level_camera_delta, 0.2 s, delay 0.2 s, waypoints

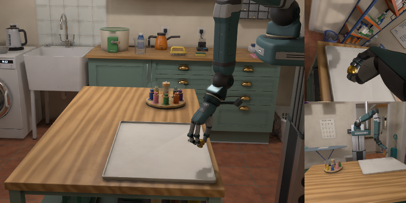R 184 517 1161, -1 100 -1, -78 -1 -62, 23, tips 16 26 124, 24 65 126, 6 64 126. Base. Camera 1469, 1 31 95, 100 -2 0

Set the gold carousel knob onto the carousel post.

R486481602500524500486t501512497i499493498m501494497 B500500501
